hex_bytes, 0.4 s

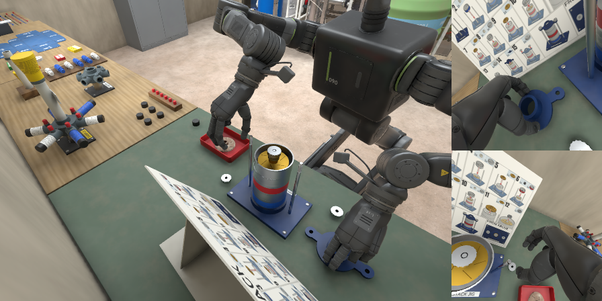R -1 399 458, 6 100 -8, -88 1 -48, 44, tips 15 17 124, 23 76 125, 6 76 125, -10 40 66, -22 39 60. L 232 553 247, 0 100 0, 69 0 72, 66, tips 15 -6 125, 24 -87 125, 7 -87 125, -10 -40 66, -22 -39 59. Camera 583, -3 69 72, 100 5 0

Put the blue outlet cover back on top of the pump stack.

68D891BE28328A45498A48008008008008008008008008008008008008008008007FA802800800800800501800800800800800800800800800800800800800800800
